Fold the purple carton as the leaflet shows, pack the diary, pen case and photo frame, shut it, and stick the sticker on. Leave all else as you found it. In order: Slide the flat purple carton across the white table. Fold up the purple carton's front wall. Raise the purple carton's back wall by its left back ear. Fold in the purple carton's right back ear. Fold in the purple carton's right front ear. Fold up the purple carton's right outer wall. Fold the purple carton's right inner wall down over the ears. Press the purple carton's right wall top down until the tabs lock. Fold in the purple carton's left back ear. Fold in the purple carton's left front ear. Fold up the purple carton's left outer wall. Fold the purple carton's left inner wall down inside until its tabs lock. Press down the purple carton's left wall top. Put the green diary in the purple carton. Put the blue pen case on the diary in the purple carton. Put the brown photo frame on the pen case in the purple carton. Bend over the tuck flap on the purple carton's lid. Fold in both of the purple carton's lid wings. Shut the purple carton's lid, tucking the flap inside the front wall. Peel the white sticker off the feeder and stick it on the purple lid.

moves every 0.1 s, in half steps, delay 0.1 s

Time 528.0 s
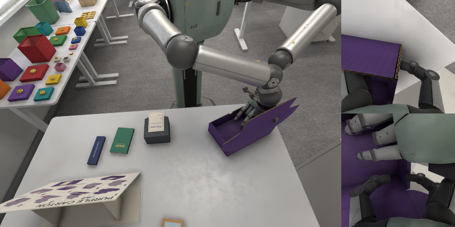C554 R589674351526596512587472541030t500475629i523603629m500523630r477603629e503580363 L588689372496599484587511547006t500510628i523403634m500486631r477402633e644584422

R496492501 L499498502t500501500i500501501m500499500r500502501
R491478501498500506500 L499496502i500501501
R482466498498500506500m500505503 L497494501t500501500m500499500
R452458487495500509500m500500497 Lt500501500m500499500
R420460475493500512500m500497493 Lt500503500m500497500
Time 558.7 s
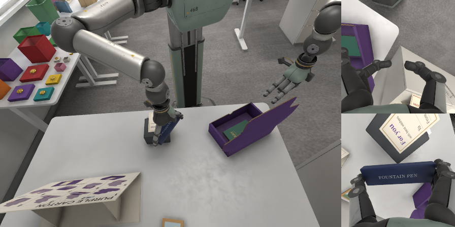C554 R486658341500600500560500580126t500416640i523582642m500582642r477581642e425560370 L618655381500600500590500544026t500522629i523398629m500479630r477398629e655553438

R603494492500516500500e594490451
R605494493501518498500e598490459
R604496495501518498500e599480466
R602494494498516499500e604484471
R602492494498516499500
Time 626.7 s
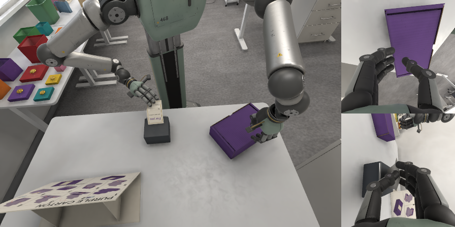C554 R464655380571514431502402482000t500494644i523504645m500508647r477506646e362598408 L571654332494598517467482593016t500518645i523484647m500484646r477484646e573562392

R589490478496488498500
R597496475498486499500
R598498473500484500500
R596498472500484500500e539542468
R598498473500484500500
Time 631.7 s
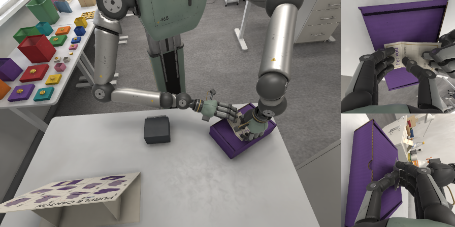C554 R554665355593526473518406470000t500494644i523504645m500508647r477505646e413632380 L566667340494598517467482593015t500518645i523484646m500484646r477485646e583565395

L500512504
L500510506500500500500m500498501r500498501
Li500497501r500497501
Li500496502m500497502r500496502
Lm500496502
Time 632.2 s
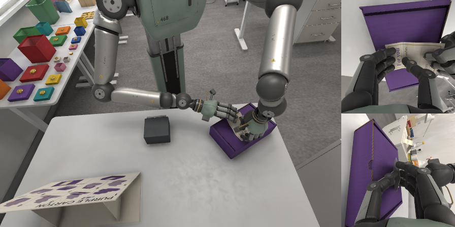C554 R554665355593526473517406470000t500494645i523504645m500507647r477504645e413632380 L566668339494599516467483593013t500517645i523486646m500486645r477486645e583566395

Li500495502r500495502
Rt500504499m500492497 Lm500495502
Rt500501500m500497499 Li500494502r500495502
Rt500499500m500501500r500501500 Lr500494502
Ri500501500 Lm500494503
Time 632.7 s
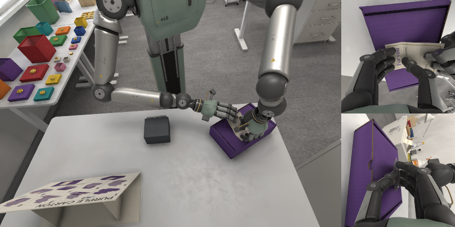C554 R554665355593526473517406470000t500493645i523504645m500508647r477504645e413632380 L566668339494599516467483593014t500517645i523486646m500486646r477486646e583566395

Rt500499500i500502500m500501500r500502500 Lt500501501i500493503r500494503
Rt500499500m500501500r500502500 Lm500494503r500494503
Rt500496500i500504500m500503500r500504500 Lr500493503
Rt500491500i500507501m500506500r500507501 Lt500501500i500493502m500494502
Rt500490500i500507501m500504500
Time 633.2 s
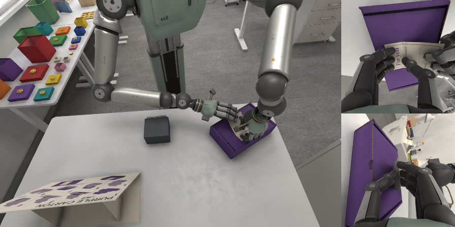C554 R554665355593526473517406470002t500491645i523507645m500510647r477507645e413632380 L566667340494599516467483593015t500518645i523485646m500485646r477485646e583566395

Rt500491500r500505501 Lt500500499i500493502m500493502
Rt500493500i500503501 Lr500493502
Rm500500499 Li500492502
R501498503r500501500
R497498507t500499500i500501500 Lr500493502
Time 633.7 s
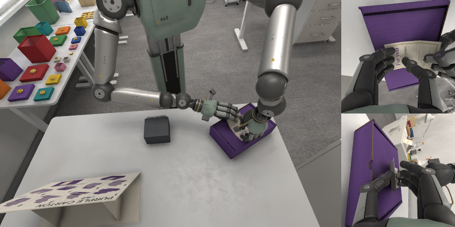C554 R554665355593526473517406470015t500481645i523513647m500513647r477513647e413632380 L566667340495599516467483593016t500518645i523485646m500484646r477485646e583566395

R494500515
R490500520t500501500 Lm500493503
R486500523t500504500 Li500492503r500492503
R482496523498492499500
R475494520498484499500t500503500
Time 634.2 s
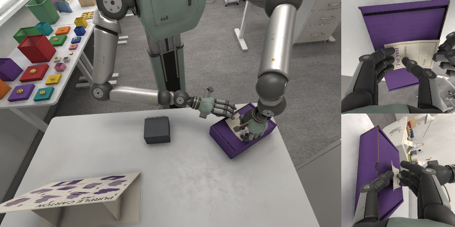C554 R551664360593525475518406471014t500482645i523514647m500513646r477514647e409632382 L565667340494599516467483593016t500518645i523484647m500484647r477484647e583566395

R458490502500474500500t500502500
R440486484500466500500 L501512503
R426484463500462500500 L501502503
R418484451499460502500 L498490506
R420482443499460502500 L489490521
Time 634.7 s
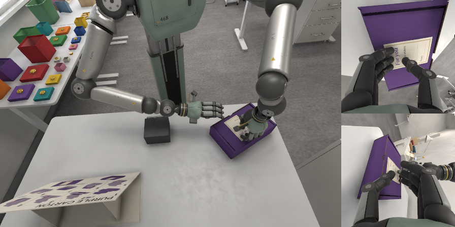C554 R536661356597525500525406477012t500484645i523514647m500513646r477514647e398620376 L565667340494599516467483593018t500518645i523481648m500482648r477482648e583566395

R420482437500462500500e486436460 L482496538i500500499m500499500r500500499
R423482436498464499500 L487508531i500505498m500504498r500505498
R430484439497470501500 L497518514i500506498m500505498r500506498
R458490461499482502500 L498516504m500504499
R485496483 L500514506i500503499m500503499
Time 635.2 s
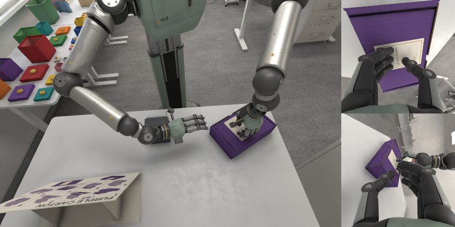C554 R515656340592526529531406486012t500484645i523514647m500514646r477514647e394603366 L563668344495599515466484593016t500518645i523483646m500484646r477484646e588565397

L499512508r500501500
R502498501500500500500
Li500500501
Lm500499501
L499508508r500499501
L499496508
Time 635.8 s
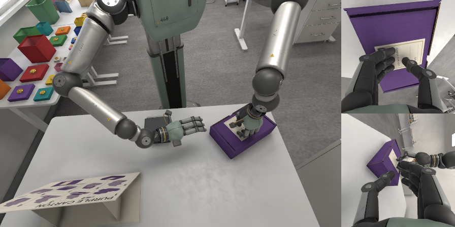C554 R515657340592526530531406485012t500484645i523514647m500514646r477514647e395603365 L563668344495599515466484593015t500518645i523485646m500485646r477485646e588565398

L497486512i500498502r500498502
L488484525i500499501m500499501r500499501
L479494541
L484512534i500500499r500501499e510506506
L496522516e497510497
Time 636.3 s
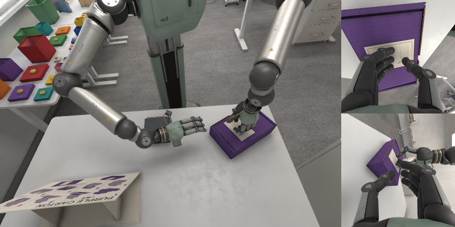C554 R515657340592526530531406485012t500484645i523514647m500514646r477514647e395603365 L559666350494599516467483593016t500518645i523484647m500484647r477483647e592564400

L501516503
L499508502m500499500
L500496504i500498501r500498501
L497484507m500497501
L489482521m500498501
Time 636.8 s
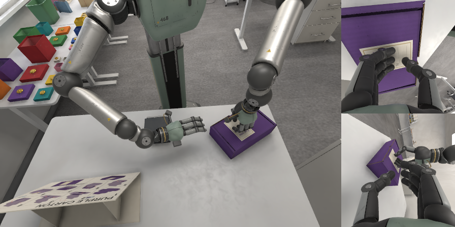C554 R515657339592526530531406485012t500484645i523514647m500514646r477514647e395603365 L559667351494599516467483593016t500518645i523484646m500484646r477484646e592564400

L480492537
L485512531m500501500
L497524512m500501500
L501518503
L501508503
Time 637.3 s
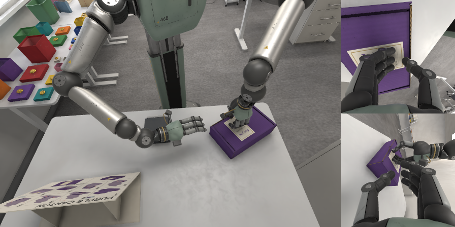C554 R515656340592526530531406485012t500484645i523514647m500514646r477514647e395603365 L556668355494599516467483593014t500518645i523486646m500486646r477486646e595565401

L500496504m500498501
L499484508m500497501r500497501
L490482520
L483490532m500499500r500499500e513492505
L489510528r500501500e504502502
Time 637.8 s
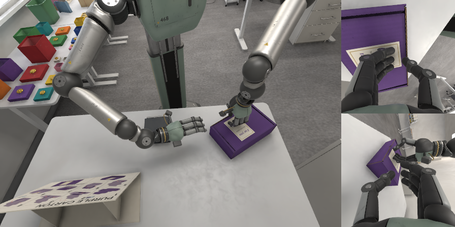C554 R515657339592526530531406485012t500484645i523514647m500514646r477514647e395603365 L554666359494599516467483593017t500518645i523484647m500483647r477483647e597563403

L497524514r500501500
L500520504
L501508503
Lr500498501
hold
Lr500497501
Li500497502m500497502r500497502
R499494502t500498500i500502500m500503500r500502500 L500504504t500502501i500494502m500494502r500494502
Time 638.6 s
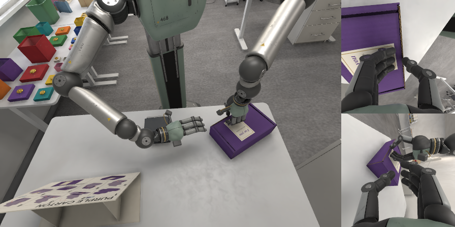C554 R515657340592526530531406485012t500484645i523514647m500514646r477514647e395603365 L554668360495599516467483593014t500518645i523486646m500485646r477486646e596565402

R493482501t500495500i500506500m500506500r500506500 L500488504t500506501i500489502m500490502r500489502
R485470500t500491500i500509500m500509500r500509500 L507468505t500509500i500484501m500485501r500484501
R480466501t500489500i500511500m500511500r500511500 L530454510t500511500i500485500m500486500r500485500
R480464501t500488500i500511500m500512500r500512500 L556450523t500512500i500490499m500489499
R480462501t500490500i500509500m500509500r500509500 L575450529t500510500m500494499e548462541
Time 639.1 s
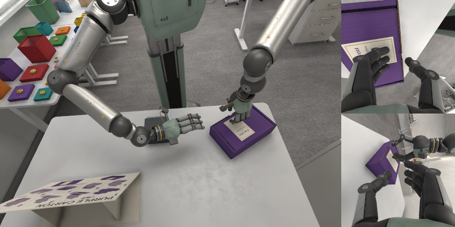C554 R511651339592526530531406485031t500475645i523524647m500524646r477523647e391600366 L558662361495599516467483593038t500527645i523470647m500471647r477470647e599561404

R482466501 L583452530e541448543
R490480503 L583454530e535450542
R496492500 L581454529e536464545
L579454528e535472547
L576456527e528474542
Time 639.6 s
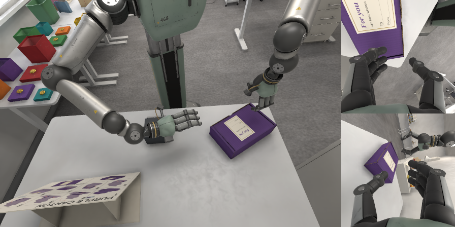C554 R508645339592526530531406485046t500467645i523531647m500531646r477531647e387596368 L582648369494599516467483593050t500535645i523467647m500467646r477467647e614548420

L549472518
hold
hold
hold
hold
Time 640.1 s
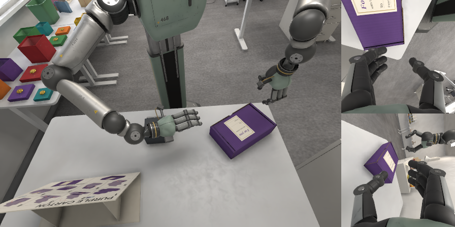C554 R508645339592526530531406485046t500467645i523531647m500531646r477531647e388596368 L588644371494599516467483593050t500535645i523467647m500467646r477467647e616546424

hold
L501500503
hold
hold
hold
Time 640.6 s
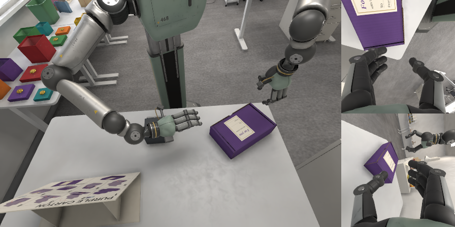C554 R508645339592526530531406485046t500467645i523531647m500531646r477531647e388596368 L588645371494599516467483593050t500535645i523467647m500467646r477467647e616546424

L499498502
L499498502
hold
hold
hold
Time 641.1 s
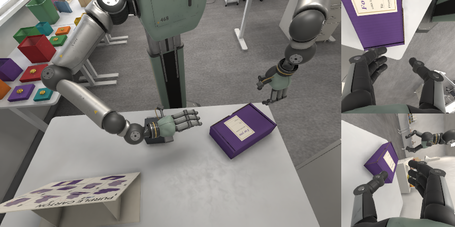C554 R508645339592526530531406485046t500467645i523531647m500531646r477531647e388596368 L588645371494599516467483593050t500535645i523467647m500467646r477467647e616546424

done
